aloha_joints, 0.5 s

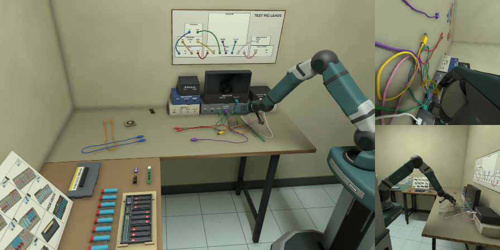R joints 58 42 106 -28 -62, 396 -575 898, -16 -75 -64, 97 -22 3, 4, tips 18 33 107, 19 58 108, 6 45 63. Torso joints 606. Base. Camera 863 762 1633, -11 -85 -51, -99 11 2
[1.009, 0.725, 1.844, -0.481, -1.083, 0.04, 0.018, 0.033, 0.107, 0.019, 0.058, 0.108, 0.006, 0.045, 0.063, 0.606, 0.000, 0.000, 0.000]

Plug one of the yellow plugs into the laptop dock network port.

[0.973, 0.794, 1.689, -0.395, -1.035, 0.00, 0.021, 0.051, 0.097, 0.022, 0.042, 0.098, 0.006, 0.045, 0.063, 0.606, 0.000, 0.000, 0.000]
